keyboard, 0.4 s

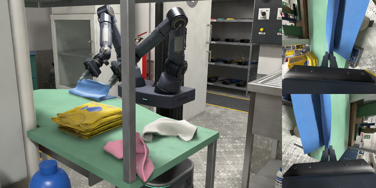R -333 338 1607, -53 59 -61, -39 -81 -44, 3. L -164 338 1459, -54 59 -61, 39 81 44, 4. Base. Camera 1267, 0 26 97, 100 0 0

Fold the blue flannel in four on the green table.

R> d17 f21 w18 k7 j5 x3 L> d15 f21 w18 k6 j5 x4
